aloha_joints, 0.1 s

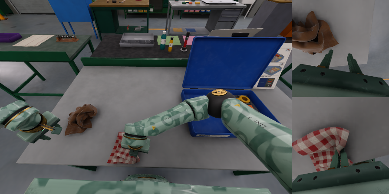R joints 74 3 -109 109 -147 92 94, 263 54 18, 1 7 -100, -15 -99 -7, 4. L joints 103 93 -126 132 -150 87 -94, 305 441 84, 11 22 -97, -90 43 -1, 46. Torso joints 354. Base. Head 2 50. Camera 137 2 565, 64 2 -77, 4 -100 0
[1.799, 1.628, -2.191, 2.295, -2.615, 1.523, -1.648, 0.42, 1.297, 0.048, -1.897, 1.910, -2.560, 1.598, 1.649, 0.04, 0.354, 0.000, 0.000, 0.000, 0.036, 0.878]

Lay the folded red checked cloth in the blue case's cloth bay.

[1.799, 1.629, -2.191, 2.297, -2.615, 1.525, -1.648, 0.42, 1.361, 0.003, -1.861, 1.917, -2.498, 1.669, 1.622, 0.05, 0.354, 0.000, 0.000, 0.000, 0.037, 0.877]
